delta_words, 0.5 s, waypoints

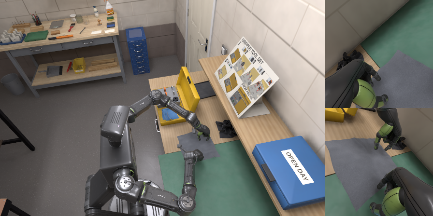R 142 1345 756, -13 99 5, 71 5 70, 21, tips 15 21 125, 15 72 126, 6 44 74, -10 41 66, -21 39 60. L 231 1338 915, -5 99 -12, -100 -4 6, 22, tips 15 -21 124, 15 -73 125, 6 -44 75, -10 -40 66, -21 -39 59. Base. Camera 1397, -4 73 68, 100 6 0

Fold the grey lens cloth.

R right 45 down 12 away 30 tipaway 4 cw 22 tipleft 1 open 8t500494500i500506500m500500500r500500500l500500500 L left 44 down 16 away 51 tipnear 4 ccw 11 tipright 1 open 8t500506500i500495500m500500500r500500500l500500500
